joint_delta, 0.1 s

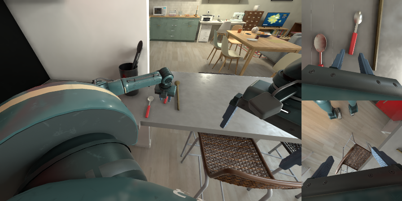R joints 105 6 -81 98 -74 99 -86, 348 54 1174, 0 0 -100, 0 100 0, 110. L joints 33 62 -34 90 51 -80 -128, 500 479 939, 28 20 -94, 59 -81 0, 40. Torso joints 474. Camera 81 68 1412, 46 61 -64, 80 -60 0

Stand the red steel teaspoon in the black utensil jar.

L497500499499500505496500
